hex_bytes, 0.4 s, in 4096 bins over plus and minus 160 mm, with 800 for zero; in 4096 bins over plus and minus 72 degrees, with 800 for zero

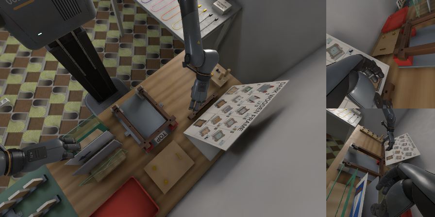R -308 560 46, 1 100 1, 92 -1 39, 31, tips 17 23 123, 26 70 125, 6 70 124, -13 40 67. L 174 709 292, -1 100 -7, 10 7 99, 51, tips 16 -13 124, 27 -80 124, 6 -80 125, -13 -40 67. Base. Camera 805, 4 94 34, 100 -4 0

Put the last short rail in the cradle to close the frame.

800800800800800800AF48008008008008008008008008008008008005F48CF85A8107C753477A800800800800800800800800800800800800800800800
